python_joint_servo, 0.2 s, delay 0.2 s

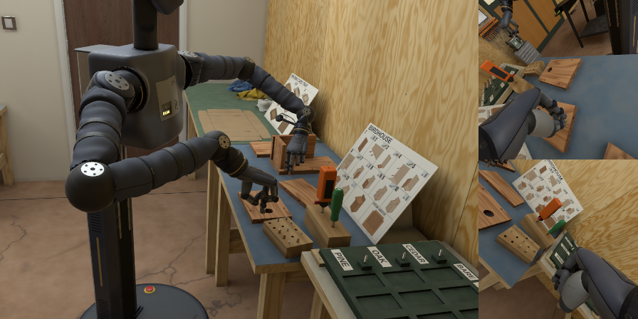R joints 57 62 -69 131 41 -60 32, 476 -169 189, 22 -8 -97, 77 63 12, 0, tips 21 44 80, 18 46 124, 6 44 74, -10 40 66, -23 38 59. L joints 76 71 -105 80 132 -63 -102, 445 397 70, 0 0 -100, 4 100 -1, 0, tips 15 -40 125, 24 -51 126, 6 -55 125, -10 -41 63, -21 -39 57. Torso joints 745. Base. Camera 679 -1088 723, -27 88 -39, 95 31 6
right.servo_j([0.996, 1.076, -1.211, 2.292, 0.707, -1.045, 0.553])
right.gripper.move(0.000)
right.move_thumb(0.021, 0.044, 0.080)
right.move_index(0.018, 0.046, 0.124)
right.move_middle(0.006, 0.044, 0.074)
right.move_ring(-0.010, 0.040, 0.066)
right.move_little(-0.023, 0.038, 0.059)
left.servo_j([1.331, 1.236, -1.829, 1.402, 2.308, -1.106, -1.782])
left.gripper.move(0.000)
left.move_thumb(0.015, -0.040, 0.125)
left.move_index(0.024, -0.051, 0.126)
left.move_middle(0.006, -0.055, 0.125)
left.move_ring(-0.010, -0.041, 0.063)
left.move_little(-0.021, -0.039, 0.057)
torso.move(0.745)
base.move(0.000, 0.000, 0.000)

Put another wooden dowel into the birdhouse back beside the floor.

right.servo_j([0.995, 1.075, -1.211, 2.291, 0.706, -1.044, 0.553])
right.move_thumb(0.022, 0.044, 0.081)
right.move_index(0.018, 0.048, 0.125)
left.servo_j([1.289, 1.235, -1.802, 1.153, 2.343, -1.311, -2.042])
left.gripper.move(0.001)
left.move_thumb(0.015, -0.044, 0.124)
left.move_index(0.023, -0.049, 0.125)
left.move_middle(0.006, -0.052, 0.125)
left.move_little(-0.021, -0.039, 0.056)
